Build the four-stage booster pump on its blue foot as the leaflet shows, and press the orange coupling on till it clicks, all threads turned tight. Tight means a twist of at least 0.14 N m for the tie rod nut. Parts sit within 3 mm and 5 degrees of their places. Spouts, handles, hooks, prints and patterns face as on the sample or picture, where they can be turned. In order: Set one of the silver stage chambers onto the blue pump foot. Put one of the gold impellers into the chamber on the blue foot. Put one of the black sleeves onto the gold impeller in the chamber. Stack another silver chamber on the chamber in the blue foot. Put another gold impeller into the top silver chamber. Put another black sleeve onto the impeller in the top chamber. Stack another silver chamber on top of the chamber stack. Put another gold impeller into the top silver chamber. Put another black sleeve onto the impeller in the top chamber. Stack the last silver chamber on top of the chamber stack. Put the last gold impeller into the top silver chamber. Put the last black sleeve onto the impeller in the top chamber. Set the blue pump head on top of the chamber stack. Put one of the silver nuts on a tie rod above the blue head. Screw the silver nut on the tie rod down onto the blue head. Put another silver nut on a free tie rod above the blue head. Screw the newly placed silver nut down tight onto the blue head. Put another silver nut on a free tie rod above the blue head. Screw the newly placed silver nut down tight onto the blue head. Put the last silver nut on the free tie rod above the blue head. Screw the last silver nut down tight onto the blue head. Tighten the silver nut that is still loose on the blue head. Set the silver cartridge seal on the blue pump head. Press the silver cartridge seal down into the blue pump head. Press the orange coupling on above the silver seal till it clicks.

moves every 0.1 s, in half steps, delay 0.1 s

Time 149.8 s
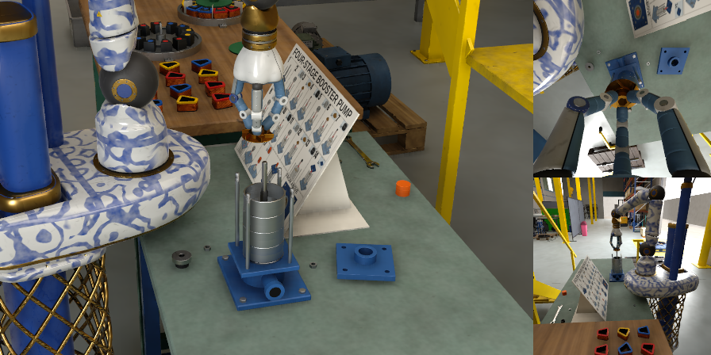C529 R499668607499600501582501442015t500485647i514508646m487508646e429577639

R515504440498526499500
R510512461497518501500
R505518481t501511495i485494493m511490493
R501514492498502499500
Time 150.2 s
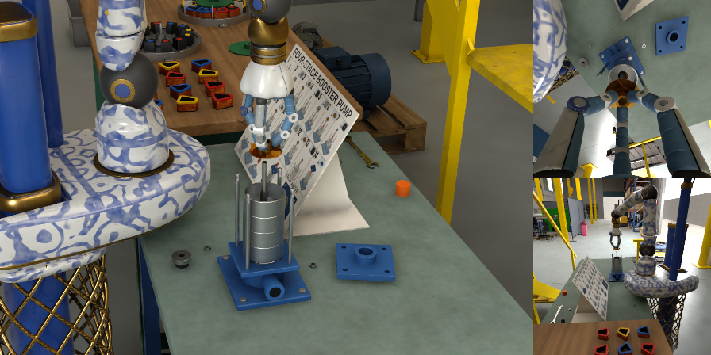C529 R502670596499600501571501429015t500485647i514508646m487508646e439577638

hold
hold
hold
hold
hold
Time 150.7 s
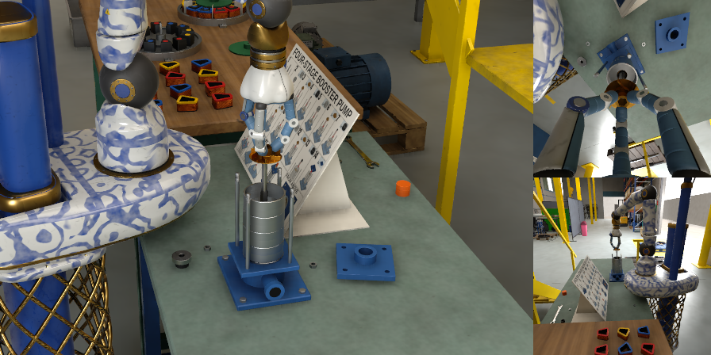C529 R502672595500600500571500429015t500485647i513509647m486507646e440577637

hold
R500500500500504500500
R499502502500510500500
R499504502500518500500
R500504500500524500500
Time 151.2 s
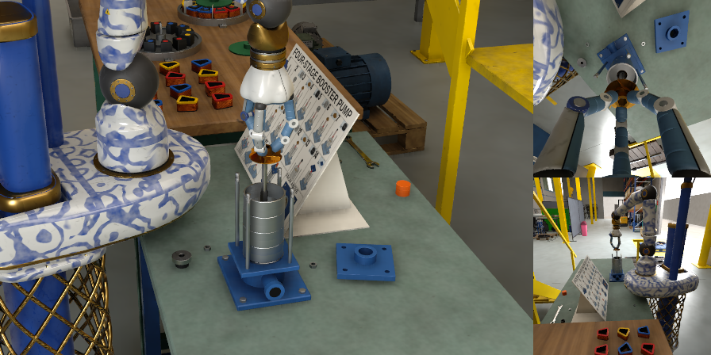C529 R502672595500600500568500427015t500485647i513509647m486507646e440577637

R500504500500526500500t501511495i486493493m512493493
R500506500500526500500
R499506502498520499500
R499506502498514499500
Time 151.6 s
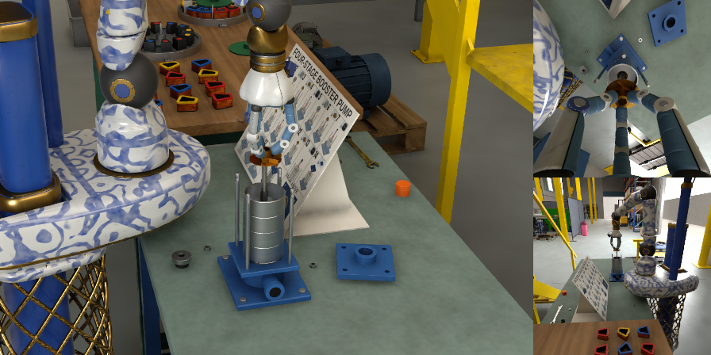C529 R502673595500600500553500415015t500485647i513509647m486507646e441577637

R500508500
R500516500
R500530500
R500540500
